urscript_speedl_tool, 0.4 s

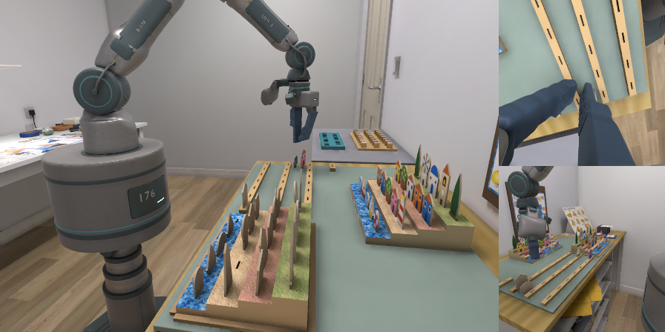R 151 208 966, 0 100 -1, -68 1 74, 10. Base. Camera 335, -1 29 96, 100 3 0

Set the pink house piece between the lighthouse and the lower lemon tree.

speedl(in_tool([-0.132, 0.059, 0.048, -0.01, -0.01, -0.68]), a=5)
rq_move(227)
set_base([0.000, 0.000, 0.000])
